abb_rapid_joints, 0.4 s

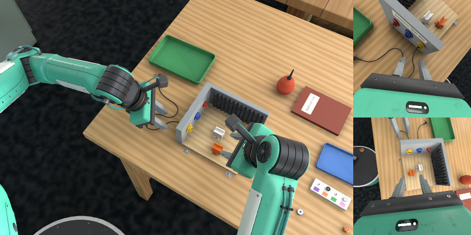R joints 66 6 -48 74 78 -94 107, 647 87 142, -13 54 -83, 78 57 25, 40. L joints 29 51 -30 128 -130 89 29, 530 259 57, 45 -17 -88, -36 -93 0, 36. Torso joints 617. Camera 430 -153 883, 15 43 -89, 93 -37 -2
T_ROB_R: MoveAbsJ [65.6,5.6,-48.0,74.2,78.0,-94.2,106.7], vmax, fine, tool0;
T_ROB_R: g_MoveTo 40.0;
T_ROB_L: MoveAbsJ [28.9,50.7,-29.7,128.4,-129.8,89.2,28.6], vmax, fine, tool0;
T_ROB_L: g_MoveTo 36.0;
Set_torso [617.4];

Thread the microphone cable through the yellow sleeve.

T_ROB_L: MoveAbsJ [28.5,47.4,-31.7,129.3,-138.0,93.7,39.7], vmax, fine, tool0;
T_ROB_L: g_MoveTo 29.9;
